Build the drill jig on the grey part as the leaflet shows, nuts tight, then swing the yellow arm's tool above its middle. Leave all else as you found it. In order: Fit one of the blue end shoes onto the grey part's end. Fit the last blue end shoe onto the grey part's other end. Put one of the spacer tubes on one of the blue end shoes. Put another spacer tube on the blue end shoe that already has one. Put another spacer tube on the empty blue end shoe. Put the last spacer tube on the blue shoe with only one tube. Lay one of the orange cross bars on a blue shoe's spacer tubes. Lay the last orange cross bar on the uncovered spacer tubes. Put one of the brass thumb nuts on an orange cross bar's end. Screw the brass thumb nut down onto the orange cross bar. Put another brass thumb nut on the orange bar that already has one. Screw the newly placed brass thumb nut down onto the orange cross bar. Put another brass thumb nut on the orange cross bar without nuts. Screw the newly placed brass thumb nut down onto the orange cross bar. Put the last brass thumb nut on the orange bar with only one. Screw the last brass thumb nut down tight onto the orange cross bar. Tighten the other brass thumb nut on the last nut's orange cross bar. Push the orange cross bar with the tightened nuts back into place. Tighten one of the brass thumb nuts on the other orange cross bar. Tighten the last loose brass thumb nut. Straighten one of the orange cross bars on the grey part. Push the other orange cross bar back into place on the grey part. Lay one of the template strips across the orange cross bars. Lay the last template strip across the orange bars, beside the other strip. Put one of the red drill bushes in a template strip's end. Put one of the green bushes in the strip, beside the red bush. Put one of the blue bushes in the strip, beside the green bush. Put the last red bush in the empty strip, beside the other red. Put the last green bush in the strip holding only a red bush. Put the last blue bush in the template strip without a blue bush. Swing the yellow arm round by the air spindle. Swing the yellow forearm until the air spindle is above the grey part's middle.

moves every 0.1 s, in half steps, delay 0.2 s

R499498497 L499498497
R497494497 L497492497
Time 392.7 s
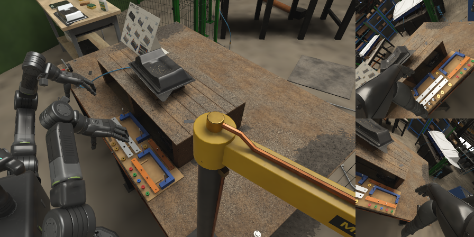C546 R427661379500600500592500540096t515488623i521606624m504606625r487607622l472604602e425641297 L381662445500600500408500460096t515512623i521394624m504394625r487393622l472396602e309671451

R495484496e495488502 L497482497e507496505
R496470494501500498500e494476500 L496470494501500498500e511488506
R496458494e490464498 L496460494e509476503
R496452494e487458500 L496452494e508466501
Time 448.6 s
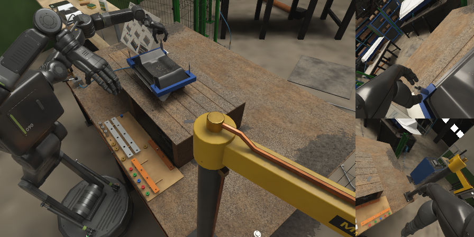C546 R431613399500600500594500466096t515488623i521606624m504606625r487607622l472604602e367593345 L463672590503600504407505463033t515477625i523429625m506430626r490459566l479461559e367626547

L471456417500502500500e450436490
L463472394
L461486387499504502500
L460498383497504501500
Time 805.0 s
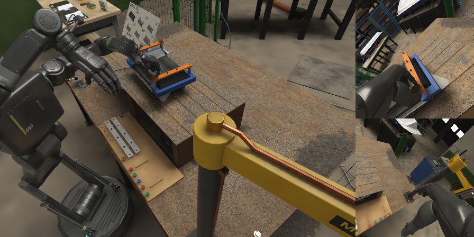C546 R431613399499600500594500466096t515488623i521606624m504606625r487607622l472604602e367593346 L458673493500600500412500453015t515473625i515432626m506455575r490459567l478460560e390651539

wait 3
Li500500499m500501499
Ll501501500
Lt501495499i500504499
Lt501493499i500504500
Li500504500
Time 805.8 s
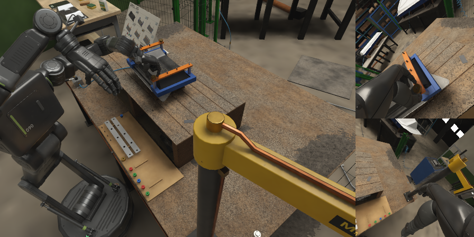C546 R431613399499600500594500466096t515488623i521606624m504606625r487607622l472604602e367593346 L458673493500600500412500453016t515475625i515431625m506456574r490459567l479461560e390651539

Lt500499500i500499500
Lt500496499i500504499m500500499r500500498l500500499
Lm500500497r500500497l500500497
Lt500495499i500505499
Lm500500497r500500497l500500497
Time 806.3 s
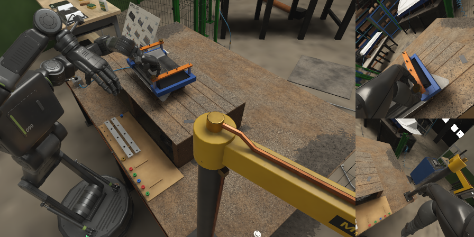C546 R431613399499600500594500466096t515488623i521606624m504606625r487607622l472604602e367593346 L458673493500600500412500453012t515472624i515434625m507456573r490459565l479461559e390651539

Lm500500497r500500497
Lm500500497l500499498
Lr500499498
hold
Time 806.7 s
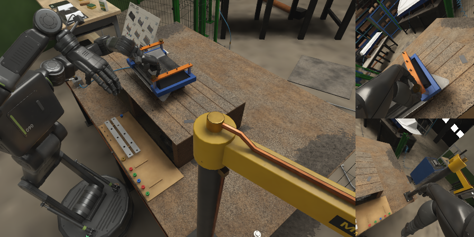C546 R431613399499600500594500466096t515488623i521606624m504606625r487607622l472604602e367593346 L458673493500600500412500453012t515472624i515434625m507456569r490459561l479460555e390651539

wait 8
Lt500498499i500502499m500500501r500500501l500500501
Lt500504500i500496500m500500502r500500502l500500502
Lt500505500i500495500m500500503r500500503
Lm500500503l500500502
Lm500500503r500500502l500500502
Lr500500502
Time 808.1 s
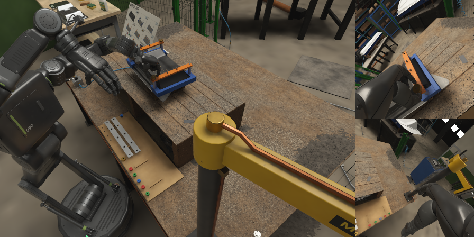C546 R431613399499600500594500466096t515488623i521606624m504606625r487607622l472604602e367593346 L458673493500600500412500453018t515476624i515430625m507456571r491459563l478460557e390651539

Lt500499500i500501500m500499502l501500502
Lt500496500i500504500r500500502
Lt500492499i500508499
Lt501491499i501509499m500500501
Lt499493499i501508499
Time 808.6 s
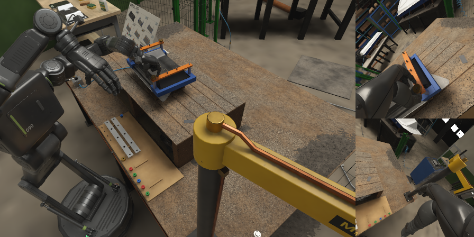C546 R431613399499600500594500466096t515488623i521606624m504606625r487607622l472604602e367593346 L458673493500600500412500453014t515473624i515433625m507455574r491459566l479460560e390651539

Lt498493499i502506499l500500501
Lt497493499i503506499
Lt496493499i505507499r500500501
Lt495492499i506508498m500500501
Lt494491499i505508498
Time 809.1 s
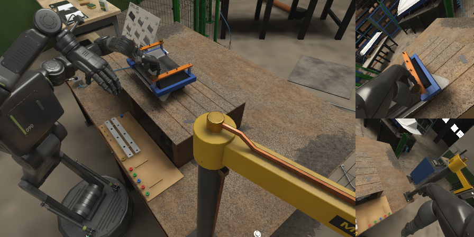C546 R431613399499600500594500466096t515488623i521606624m504606625r487607622l472604602e367593346 L458673493500600500412500453011t511471624i518435625m507456575r491459567l479460560e390651539

Lt495491499i504509498
Lt496490499i503509498
hold
Lt496498500i503501500
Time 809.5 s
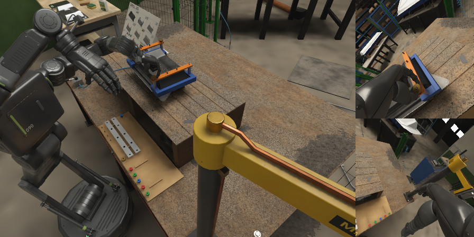C546 R431613399499600500594500466096t515488623i521606624m504606625r487607622l472604602e367593346 L458673493500600500412500453005t503467625i527439625m507456575r491459567l479460561e390651539

Lt495502500i504498500
Lt495503500i504497500
Lt500505500i500495500
Lt508507500i494493500
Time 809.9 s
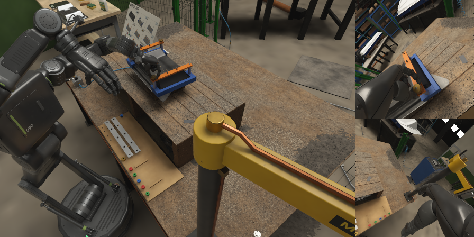C546 R431613399499600500594500466096t515488623i521606624m504606625r487607622l472604602e367593346 L458673493500600500412500453006t497467625i531438625m507456575r491459567l479460561e390652539

Lt514508500i487493500
Lt515507499i486495500
Lt510502499i491500500
Lt504496499i496505499
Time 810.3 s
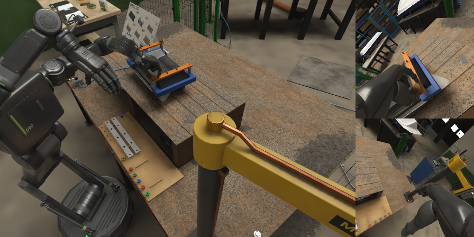C546 R431613399499600500594500466096t515488623i521606624m504606625r487607622l472604602e367593346 L458673493500600500412500453017t511475625i519430625m507456575r491459567l479460561e390651539

Lt501492499i499509499
Lt499492499i501508499
hold
Lt498494499i503505499
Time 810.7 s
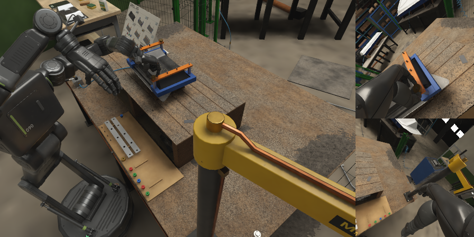C546 R431613399499600500594500466096t515488623i521606624m504606625r487607622l472604602e367593346 L458673493500600500412500453011t514471624i515435625m507456575r491459567l479460561e390651539

Lt496494499i504506499
Lt494493499i505507499
Lt494492499i505507498
Lt495491499i505508498
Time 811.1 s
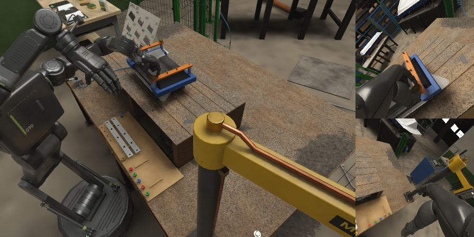C546 R431613399499600500594500466096t515488623i521606624m504606625r487607622l472604602e367593346 L458673493500600500412500453010t511471624i520435625m507456575r491459567l479460561e390651539

Lt496490500i504509499
Lt497490500i503509499
Lt496497500i503502500
Lt496501500i504499500
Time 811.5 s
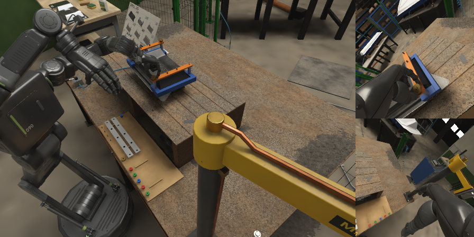C546 R431613399499600500594500466096t515488623i521606624m504606625r487607622l472604602e367593346 L458673493500600500412500453003t502466625i528440625m507456575r491459567l479460561e390651539

Lt495503500i504497500
Lt498504500i502496500
Lt504506500i496494500
Lt512508500i489492500
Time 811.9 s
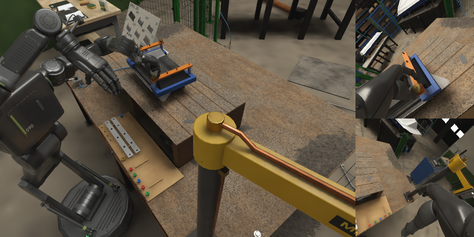C546 R431613399499600500594500466096t515488623i521606624m504606625r487607622l472604602e367593346 L458673493500600500412500453007t497468625i532437625m507456575r491459567l479460561e390651539

Lt515508500i485494500
Lt512504499i489498499
Lt506498499i494503499
Lt502493499i498507499
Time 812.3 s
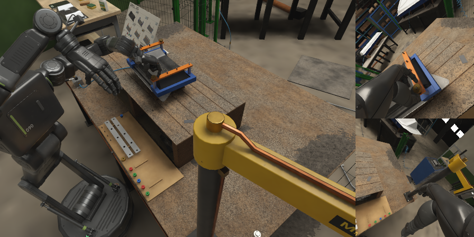C546 R431613399499600500594500466096t515488623i521606624m504606625r487607622l472604602e367593346 L458673493500600500412500453018t513476625i517430625m507456575r491459567l479460561e390651539

Lt501491499i500509499
Lt499493499i501507499
Lt498494499i502506499
Lt497494499i504506499
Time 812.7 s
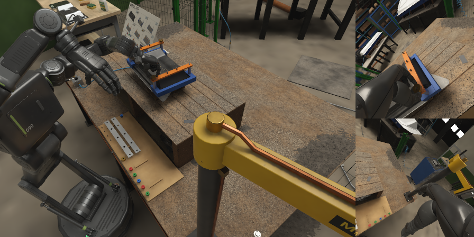C546 R431613399499600500594500466096t515488623i521606624m504606625r487607622l472604602e367593346 L458673493500600500412500453011t515471624i515435625m507456575r491459567l479460561e390651539

Lt495493499i505506499
Lt494492499i505507499
Lt494491499i505508499
Lt495491499i505509498
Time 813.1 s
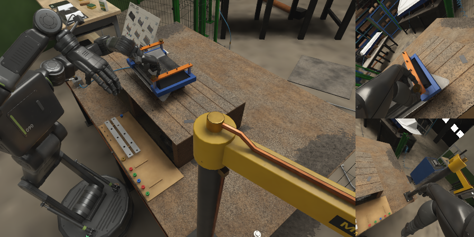C546 R431613399499600500594500466096t515488623i521606624m504606625r487607622l472604602e367593346 L458673493500600500412500453010t509470625i521436625m507456575r491459567l479460561e390651539

Lt497490499
Lt498491499i501508498
Lt496499500i503501500
Lt495502500i505498500
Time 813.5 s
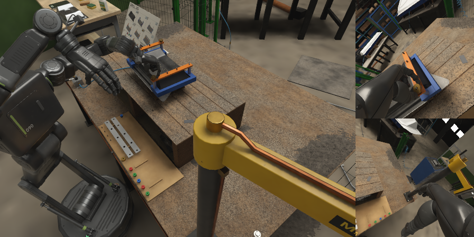C546 R431613399499600500594500466096t515488623i521606624m504606625r487607622l472604602e367593346 L458673493500600500412500453003t502465625i528440625m507456575r491459567l479460561e390651539

Lt496504500i504497500
L497498497t501506500i499494500
Lt509508500i492492500
Lt514508500i486492500
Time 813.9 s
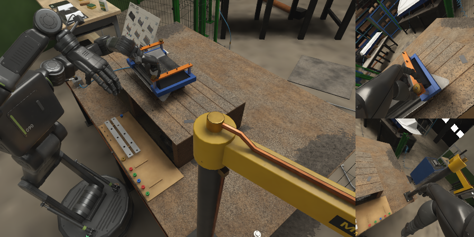C546 R431613399499600500594500466096t515488623i521606624m504606625r487607622l472604602e367593346 L458673492500600500412500453008t498469625i532437625m507456575r491459567l479460561e390652539

L498498499t514506499i487495500
Lt509500499i492501500
Lt504494499i497507499
Lt501491499i499510499
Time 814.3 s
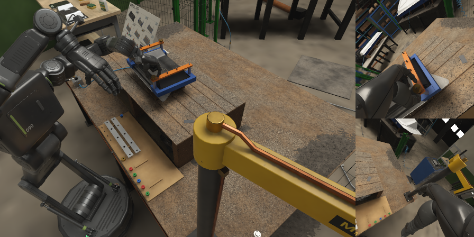C546 R431613399499600500594500466096t515488623i521606624m504606625r487607622l472604602e367593346 L458673492500600500412500453018t514476624i516429625m507456575r491459567l479460561e390652539

Lt499492499i501508499
Lt498494499
Lt497494499i503506499
Lt496494499i504506499
